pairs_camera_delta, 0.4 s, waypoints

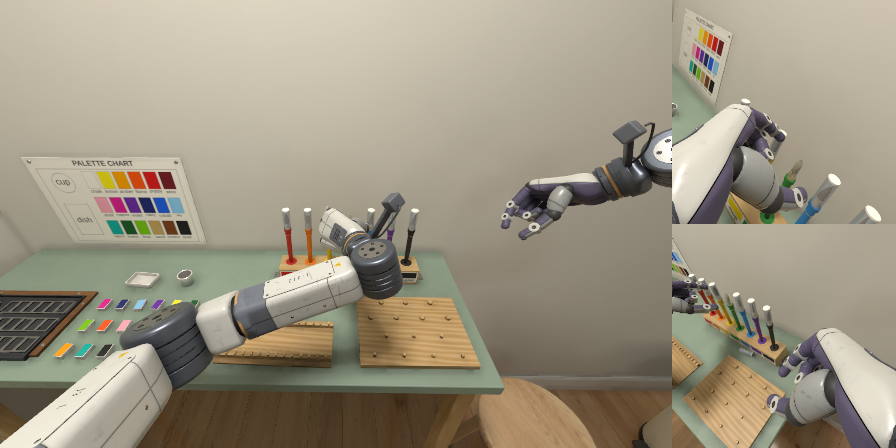R 340 7 532, -57 79 22, -29 -45 84, 13, tips 15 27 125, 15 67 126, 6 43 74, -10 40 66, -21 39 59. L 31 -12 638, 29 -13 95, 89 40 -21, 41, tips 15 -8 124, 15 -85 126, 7 -43 74, -10 -40 66, -22 -40 59. Base. Camera 558, 0 -84 -55

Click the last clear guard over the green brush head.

R: position x=+0 y=+0 z=+0 grip=+1 thumb thumb_x=+0 thumb_y=+0 thumb_z=+0 index index_x=+0 index_y=+0 index_z=+0 middle middle_x=+0 middle_y=+0 middle_z=+0 ring ring_x=+0 ring_y=+0 ring_z=+0 little little_x=+0 little_y=+0 little_z=+0 | L: position x=+12 y=+28 z=-12 rotation rx=-13.8 ry=-0.5 rz=+22.2 grip=+1 thumb thumb_x=+0 thumb_y=+0 thumb_z=+0 index index_x=+0 index_y=-1 index_z=+0 middle middle_x=+0 middle_y=+0 middle_z=+0 ring ring_x=+0 ring_y=+0 ring_z=+0 little little_x=+1 little_y=+1 little_z=+1 | base forward=+0 left=+0 turn_left=+0.0
